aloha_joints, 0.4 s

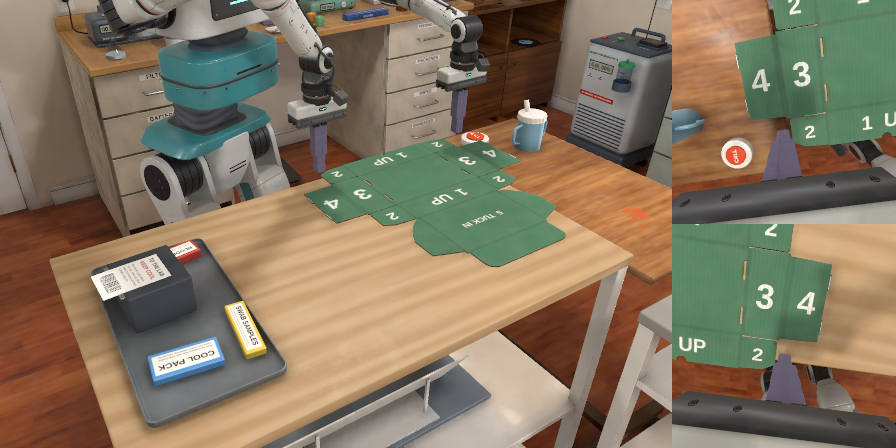R joints 113 -5 -134 107 106 -41 117, 339 3 44, 0 0 -100, -38 -93 0, 0. L joints 68 58 -79 81 80 -81 1, 500 393 44, 0 0 -100, -38 -92 0, 0. Torso joints 374. Base. Camera 1142 -991 695, -51 67 -54, 80 60 -1
[1.187, 1.005, -1.376, 1.420, 1.389, -1.411, 0.018, 0.00, 1.968, -0.083, -2.346, 1.866, 1.844, -0.716, 2.047, 0.00, 0.374, 0.000, 0.000, 0.000]

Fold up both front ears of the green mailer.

[1.178, 1.001, -1.379, 1.412, 1.385, -1.399, 0.020, 0.00, 1.946, -0.083, -2.346, 1.859, 1.811, -0.723, 2.066, 0.00, 0.373, 0.000, 0.000, 0.000]
